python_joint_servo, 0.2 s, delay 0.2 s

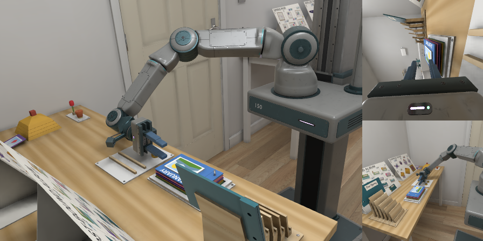R joints -134 -82 -140 66 24 89 140, 588 -51 75, -17 97 -15, 3 -15 -99, 32. Torso joints 542. Base. Camera 939 646 515, -47 -78 -41, -83 55 -9
arm.servo_j([-2.337, -1.430, -2.441, 1.161, 0.413, 1.552, 2.438])
arm.gripper.move(0.032)
torso.move(0.542)
base.move(0.000, 0.000, 0.000)

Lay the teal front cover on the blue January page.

arm.servo_j([-2.378, -1.409, -2.334, 1.165, 0.420, 1.499, 2.252])
